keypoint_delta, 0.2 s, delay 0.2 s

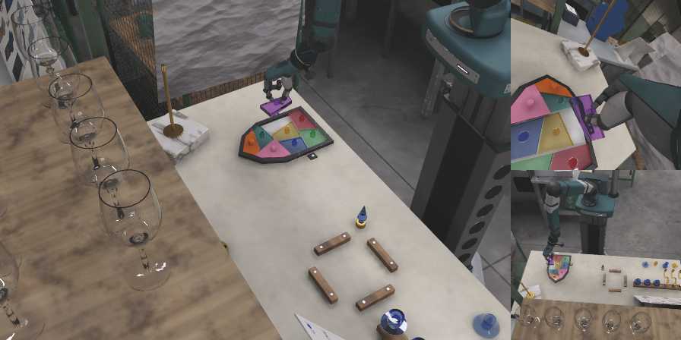R 50 1033 1259, -2 100 -8, -96 1 29, 5, tips 15 33 124, 15 61 125, 7 45 63. Camera 1151, -1 73 69, 100 1 0

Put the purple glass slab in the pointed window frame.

R502552503494500504503500501t501509497i501491497m500500500
